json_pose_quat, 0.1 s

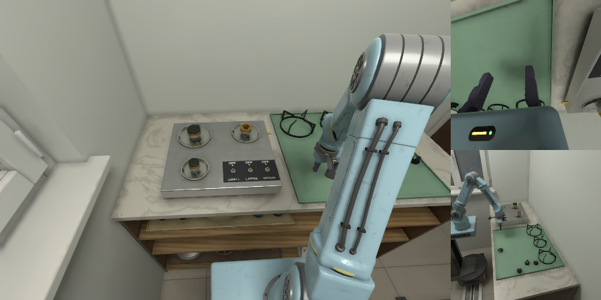R 449 -174 967, -1 0 -100, 0 100 0, 59. Base. Camera 20 180 1542, 68 -4 -73, -5 -100 0
{"arm": {"position": [0.449, -0.174, 0.967], "rotation": [0.004, 0.000, -1.000, 0.000], "gripper": 0.059}, "base": [0.000, 0.000, 0.000]}

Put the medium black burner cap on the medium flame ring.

{"arm": {"position": [0.443, -0.226, 0.960], "rotation": [0.003, 0.000, -1.000, 0.001]}}
